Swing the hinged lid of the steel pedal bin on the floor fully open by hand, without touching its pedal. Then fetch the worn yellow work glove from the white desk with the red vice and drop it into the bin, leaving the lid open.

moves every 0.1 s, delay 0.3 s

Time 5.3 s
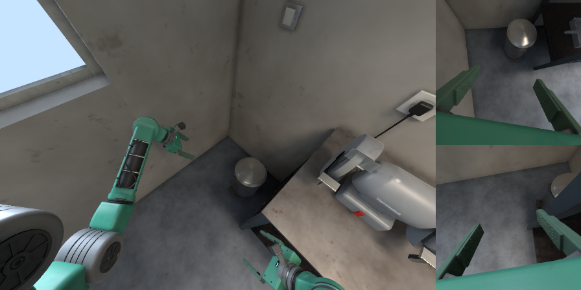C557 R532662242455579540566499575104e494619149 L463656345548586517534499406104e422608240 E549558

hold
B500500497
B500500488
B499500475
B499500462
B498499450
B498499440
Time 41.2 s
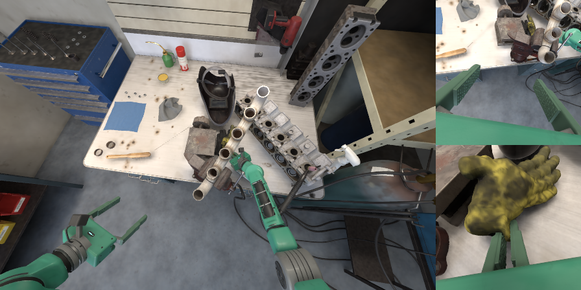C568 R518715324458562566584500554009e556627202 L427628245531576558587502452104e482605155 E500568

R537476484491486493500
R538471481491486493500
R535466478493487494500
R531461473495488496500e501497486
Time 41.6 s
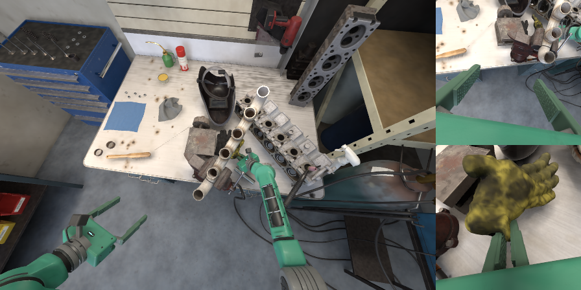C568 R527706318456568559579499561009e558626193 L427628245531576558587502452104e482605155 E500568

R527456471497489498500e499497483
R523452470498491499500
R521451469500492500500
R519451468500493501500
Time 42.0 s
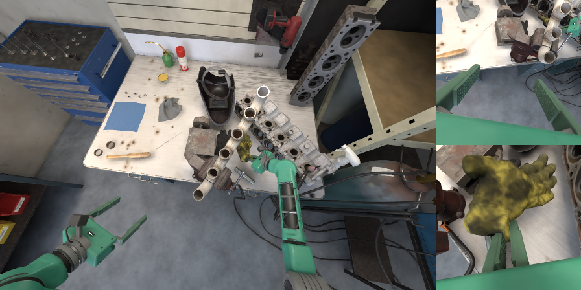C568 R541693309453576544568500573009e558624190 L427628245531576558587502452104e482605155 E500568

R518450468501493502500
R518449469501493502500
R518450469500493502500
R519450468500493502500
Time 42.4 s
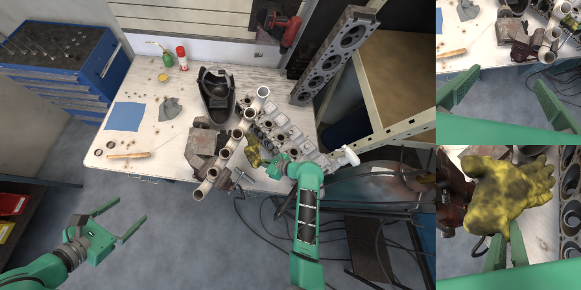C568 R550674297449577538560500580009e557622182 L427628245531576558587502452104e482605155 E500568

R518450469500493502500
R518450469501492502500
R517453471501493502500
R515460475501494501500e497488502
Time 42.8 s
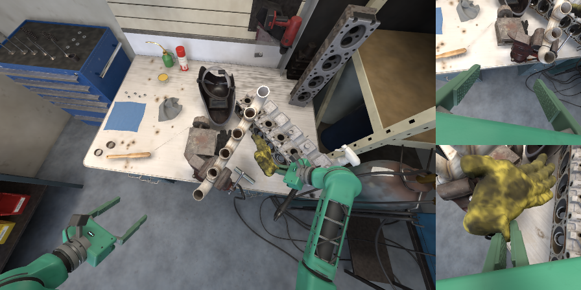C568 R558653283444576534552500585009e553616176 L427628245531576558587502452104e482605155 E500568

R511471481500495501500
R505483490
hold
hold
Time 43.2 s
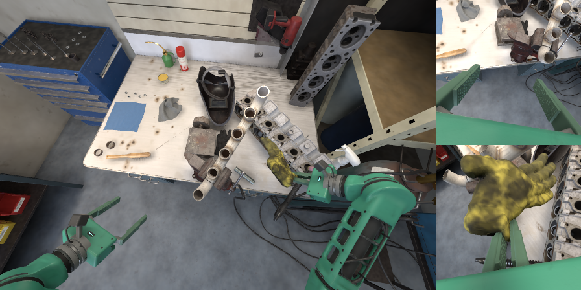C568 R564637273441575531546500589009e552612176 L427628245531576558587502452104e482605155 E500568

hold
R500500500
hold
hold
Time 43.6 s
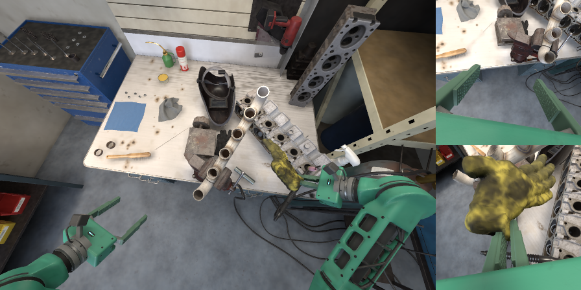C568 R566633271440575529544500590009e552610177 L427629245531576558587502452104e482605155 E500568

hold
R495498488500505500500 L512501510501503502500
R490497476500510500500 L525502522502507503500
R485496464499515499500e465500455 L536503530503510505500e476503477
R484496462499516499500 L541503535504511506500
R485494466500515500500 L545503538504511507500
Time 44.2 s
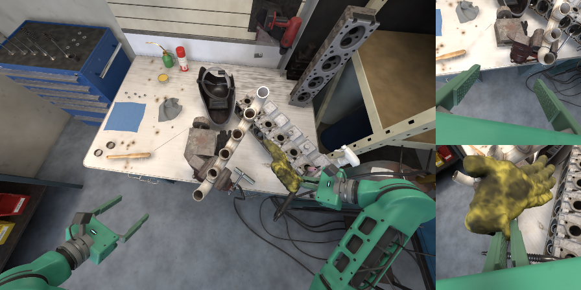C568 R565633268441575531547500588009e551610175 L430629248531576558586503450104e481605153 E500568

R488496472500512500500 L546502539504511507500
R493497485500507500500e483497483 L544502538504511506500e444529520
Re494502494 L544502538504511505500e467523518
Re501502501 L538501533504510504500e468523534
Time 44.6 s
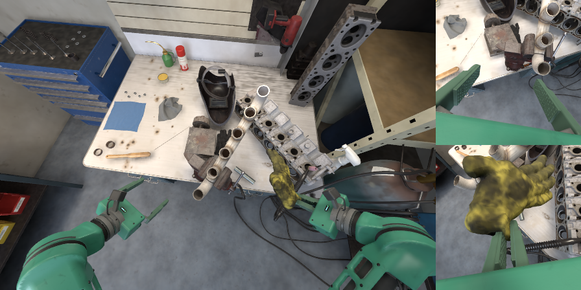C568 R559630255449575542564500577009e537608158 L445629261533576556577512438104e460607141 E500568

R500500500 L529502524502507504500
L517501514501504503500
L507500506
hold
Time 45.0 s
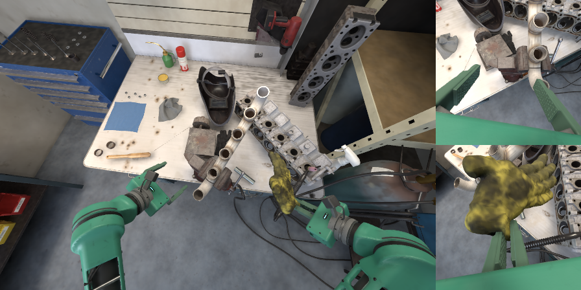C568 R558630252451575544567500574009e532608153 L461631274536575555567520429104e442616149 E500568

hold
hold
hold
B499501500
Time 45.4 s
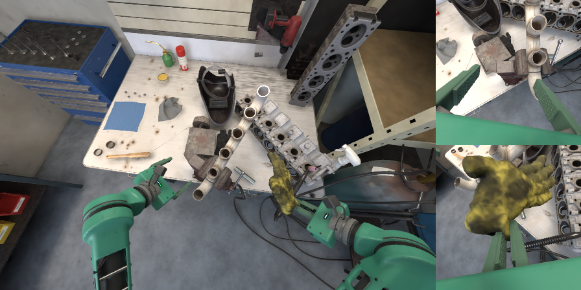C568 R558630252451575544567500574009e532607153 L464631277536576555565522427104e439619155 E500568

B497503500
B493506501
B490510501
B487513501
B484516501
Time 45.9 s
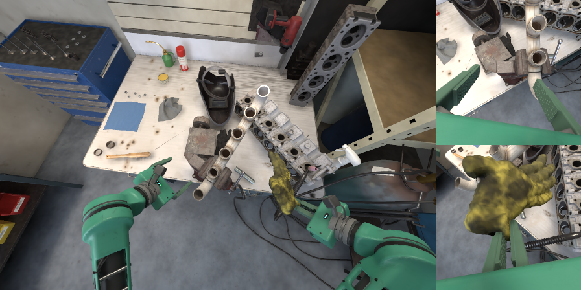C568 R558630252451575544567500574009e532608153 L464631277536576555565522427104e439619155 E500568

B481518502
L500500499 B478521503
B476524503
B473527503
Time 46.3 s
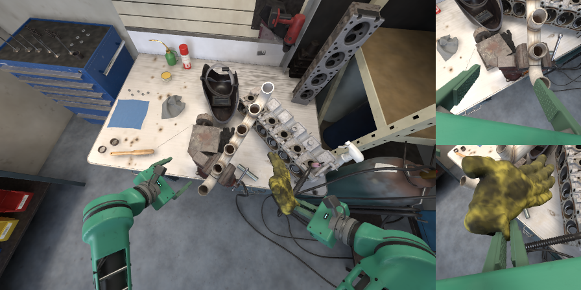C568 R558630252451575544567500574009e532608153 L464631277536576555565522427104e439619155 E500568

B470530503
B467532503
B465535503
B463537503
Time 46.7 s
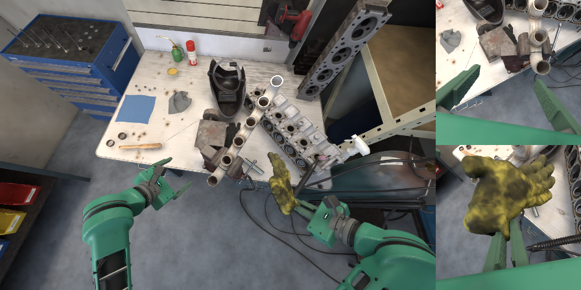C568 R558630252451575544567500574009e532608153 L464631277536576555565522427104e439619155 E500568

B461539504
B458541504
B456542504
B454545504
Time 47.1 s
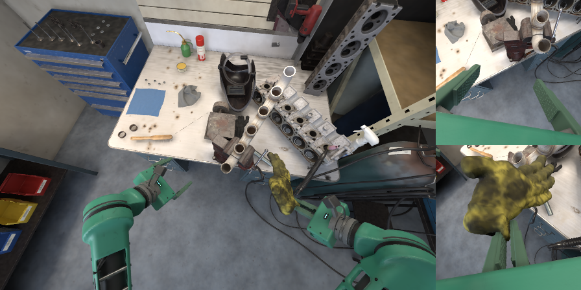C568 R558630252451575544567500574009e532608153 L464631277536576555565522427104e439619155 E500568

B452547505
B451548505
B450549505
B448551505
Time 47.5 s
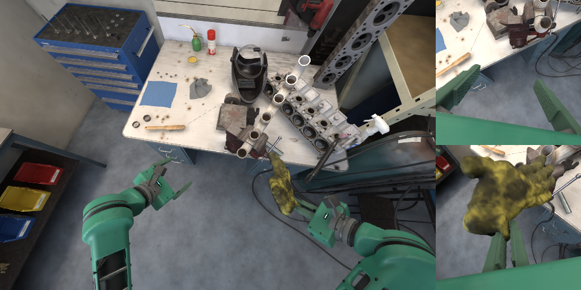C568 R558630252451575544567500574009e532608153 L464631277536576555565522427104e439619155 E500568

B447552505
B446553505
B446553506
B445553506
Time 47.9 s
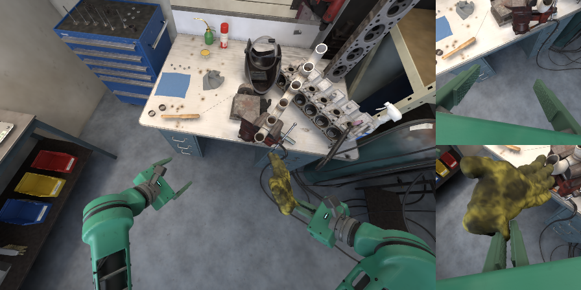C568 R558630252451575544567500574009e532608153 L464631277536576555565522427104e439619155 E500568

B444554505
B444555505
B445555505
B444555506
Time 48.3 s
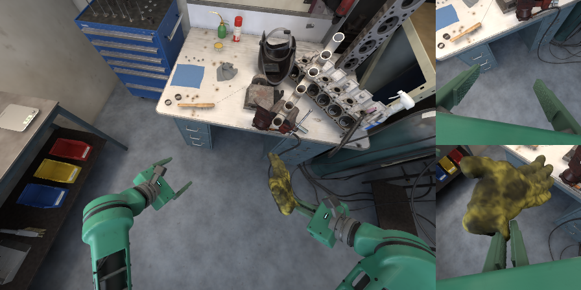C568 R558630252451575544567500574009e532608153 L464631277536576555565522427104e439619155 E500568

B444555506
B445554506
B445554505
B446553505
